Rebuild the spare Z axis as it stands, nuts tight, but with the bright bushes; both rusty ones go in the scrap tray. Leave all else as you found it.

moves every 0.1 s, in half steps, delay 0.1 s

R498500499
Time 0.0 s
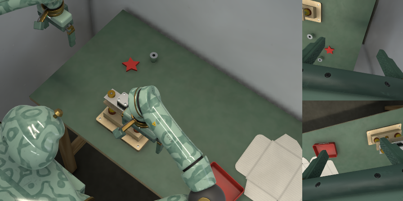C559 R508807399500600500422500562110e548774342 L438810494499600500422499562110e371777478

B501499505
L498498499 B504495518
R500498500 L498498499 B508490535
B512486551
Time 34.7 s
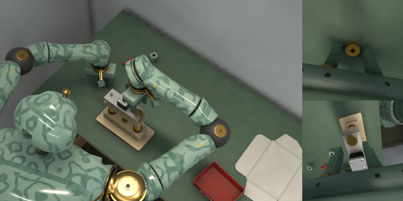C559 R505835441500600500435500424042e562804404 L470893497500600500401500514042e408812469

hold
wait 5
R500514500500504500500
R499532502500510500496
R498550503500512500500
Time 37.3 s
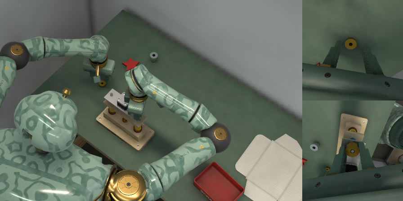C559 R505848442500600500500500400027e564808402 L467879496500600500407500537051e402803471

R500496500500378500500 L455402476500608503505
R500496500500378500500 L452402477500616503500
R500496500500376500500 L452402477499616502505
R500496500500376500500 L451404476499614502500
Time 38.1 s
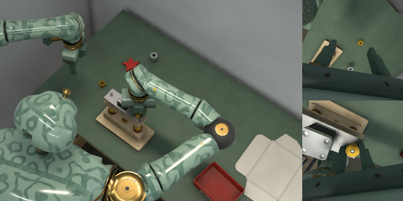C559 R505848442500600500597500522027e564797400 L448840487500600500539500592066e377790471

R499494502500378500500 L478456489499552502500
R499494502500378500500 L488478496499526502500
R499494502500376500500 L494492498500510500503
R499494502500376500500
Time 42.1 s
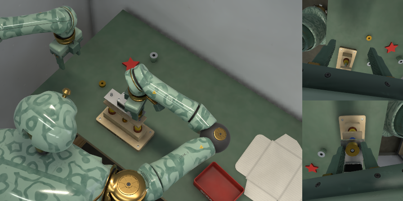C559 R505848442500600500438500421026e563812403 L445834486500600500561500579069e375789471

hold
R500500497500504500500
R500500497500492500500
R500500497500450500500
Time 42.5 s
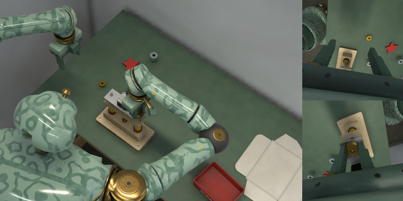C559 R505848442500600500430500429025e563812403 L445834486500600500561500579069e375789471

R500500497500404500500
R501500498500382500500
R501500498498376499500
R501500498498376499500
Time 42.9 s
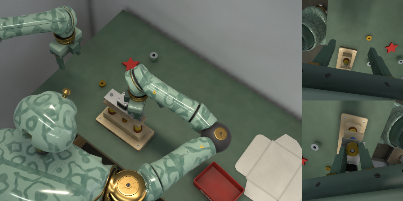C559 R505848442500600500500500400025e564807402 L445834486500600500561500579069e375789471

R500498500498376499500
R500498500500376500500
R500498500500376500500
R500498500498378499500
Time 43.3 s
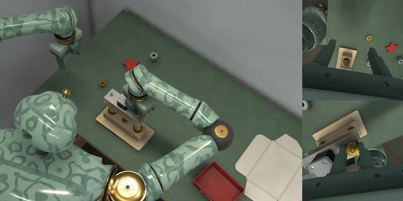C559 R505848442500600500578500438025e564801401 L445834486500600500561500579069e375789471

R500498500498378499500
R500498500498376499500
R500498500500376500500
R499498502500378500500
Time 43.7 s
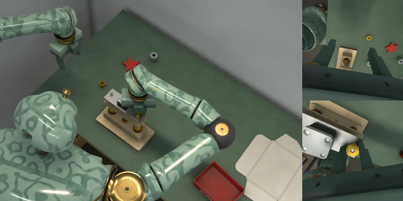C559 R505848442500600500599500511025e564797400 L445834486500600500561500579069e375789471

R499498502500378500500
R499498502500376500500
R499498502498376499500
R499498502498378499500
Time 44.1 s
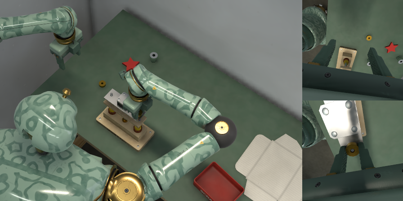C559 R505848442500600500543500590025e564792399 L445834486500600500561500579069e375789471

R499498502500378500500
R499498502500376500500
R497498500500376500500
R498498499500378500500
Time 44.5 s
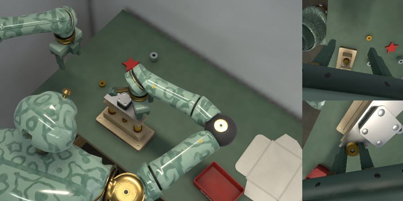C559 R505848442500600500457500590025e563788399 L445834486500600500561500579069e375789471

R498498499498376499500
R498498499498376499500
R498498499498386499500
R500498500498426499500
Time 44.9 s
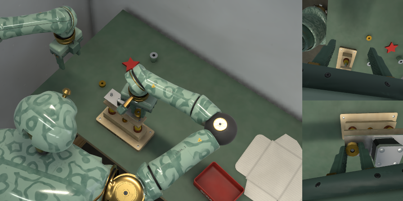C559 R505848442500600501403500525025e563786398 L445834486500600500561500579069e375789471

hold
hold
hold
R500498500500500500510
hold
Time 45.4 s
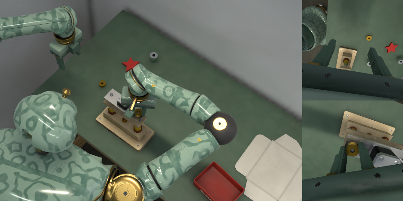C559 R505848442500600500401500513025e563785398 L445834486500600500561500579069e375789471

hold
hold
R500498497498528499500
R500500497500574500500
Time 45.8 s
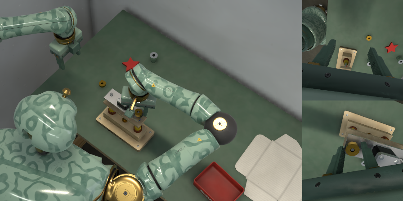C559 R505847442500600500402500520035e562785398 L445834486500600500561500579069e375789471

R498500499500608500500
R500500500500620500500
R500498500500624500500
R500500497501624498500
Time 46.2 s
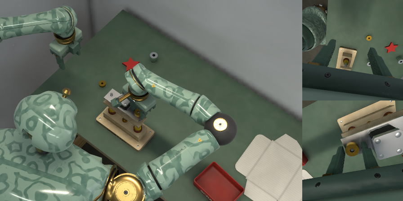C559 R505847442500600500448500586035e563788399 L445834486500600500561500579069e375789471

R500500497501624498500
R498500499502622501500
R500500500502622501500
R501500498500624500500
